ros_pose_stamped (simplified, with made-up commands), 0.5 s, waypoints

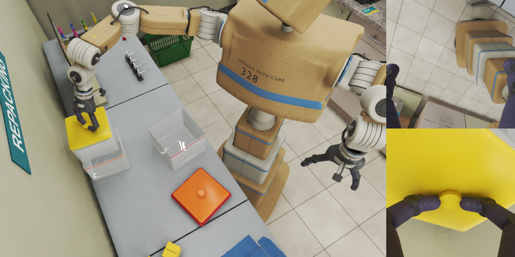R 524 -511 1091, 33 -5 -94, 13 99 -1, 21, tips 0 -20 130, 0 18 131. L 300 296 1153, 0 0 -100, 0 -100 0, 126, tips 0 75 146, 0 -74 147. Base. Camera 785 151 1925, -45 -32 -83, -53 85 -4
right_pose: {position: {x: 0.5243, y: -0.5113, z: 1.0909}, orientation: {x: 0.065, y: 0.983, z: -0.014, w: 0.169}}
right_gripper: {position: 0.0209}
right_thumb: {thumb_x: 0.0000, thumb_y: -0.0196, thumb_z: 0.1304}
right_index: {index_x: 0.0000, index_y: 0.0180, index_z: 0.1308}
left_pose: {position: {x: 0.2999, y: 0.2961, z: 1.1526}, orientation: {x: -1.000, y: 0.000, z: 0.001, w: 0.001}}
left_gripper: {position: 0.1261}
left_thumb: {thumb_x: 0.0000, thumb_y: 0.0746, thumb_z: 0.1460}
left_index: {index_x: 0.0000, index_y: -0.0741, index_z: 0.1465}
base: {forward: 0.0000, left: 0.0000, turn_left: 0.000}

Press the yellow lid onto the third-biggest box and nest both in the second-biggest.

right_pose: {position: {x: 0.5232, y: -0.5134, z: 1.0811}, orientation: {x: 0.066, y: 0.983, z: -0.016, w: 0.169}}
right_gripper: {position: 0.0061}
right_thumb: {thumb_x: 0.0000, thumb_y: 0.0033, thumb_z: 0.1132}
right_index: {index_x: 0.0000, index_y: -0.0150, index_z: 0.1035}
left_pose: {position: {x: 0.3000, y: 0.2969, z: 1.1523}, orientation: {x: -1.000, y: 0.000, z: 0.001, w: 0.001}}
base: {forward: 0.0000, left: -0.0001, turn_left: 0.000}
